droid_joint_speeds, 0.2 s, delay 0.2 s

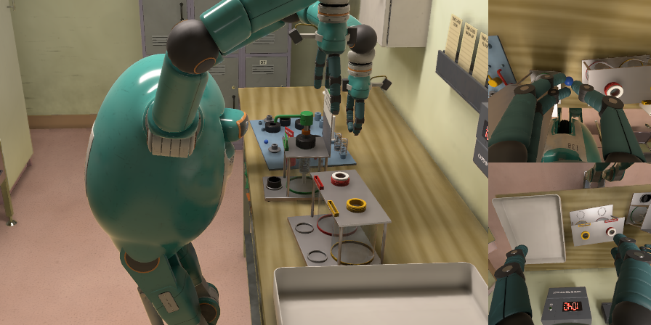R joints 4 139 33 86 139 -108 -67, 342 -352 450, 0 0 -100, 0 100 0, 126, tips 0 -75 146, 12 74 147, -12 74 147. L joints 128 34 -97 78 -58 81 -26, 478 -21 238, 1 0 -100, -2 -100 0, 3, tips 0 11 145, 12 -13 147, -12 -5 145. Torso joints 471. Base. Camera 128 -1537 868, 3 90 -43, 100 -4 0

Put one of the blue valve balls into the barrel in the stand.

[0.00, 0.00, 0.00, 0.00, 0.00, 0.00, 0.00, 0.00, 0.000, 0.000, 0.000, 0.000, 0.000, 0.000, 0.000, 0.000, 0.000, 0.00, -0.52, 0.03, -0.13, -0.04, -0.17, 0.36, 1.00, 0.000, 0.000, 0.000, 0.000, 0.000, 0.000, 0.000, 0.000, 0.000, 0.000, 0.000, 0.000, 0.00]
